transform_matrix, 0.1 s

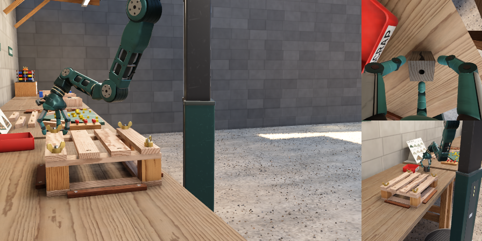R 483 -192 56, 0 0 -100, -82 -58 0, 78, tips 0 -47 153, 41 24 152, -41 24 152. Base. Camera -21 1452 306, -2 -99 -13, -100 2 0
matrix: 0.577 -0.817 -0.001 0.483 -0.817 -0.577 -0.001 -0.192 0.000 0.001 -1.000 0.056; gripper: 0.078; thumb: 0.000 -0.047 0.153; index: 0.041 0.024 0.152; middle: -0.041 0.024 0.152
base: 0.000 0.000 0.000

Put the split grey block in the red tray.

matrix: 0.577 -0.817 0.000 0.483 -0.817 -0.577 -0.001 -0.192 0.001 0.001 -1.000 0.051
